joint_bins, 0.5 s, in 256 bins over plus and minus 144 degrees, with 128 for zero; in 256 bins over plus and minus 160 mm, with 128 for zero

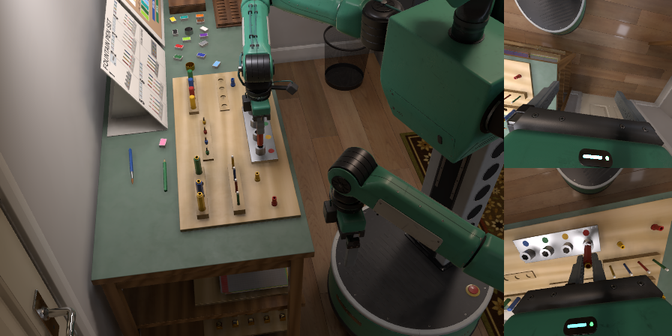R joints 86 71 -91 130 86 -87 84, 429 -314 128, 0 0 -100, 42 91 0, 15. L joints 91 43 -77 111 -85 102 -136, 531 179 244, 0 0 -100, 42 91 0, 110. Torso joints 586. Base. Camera 1037 691 1230, -34 -59 -73, -85 53 -4

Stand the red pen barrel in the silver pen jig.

126 128 127 128 126 130 128 20 128 128 128 128 128 128 128 255 128 128 128 128
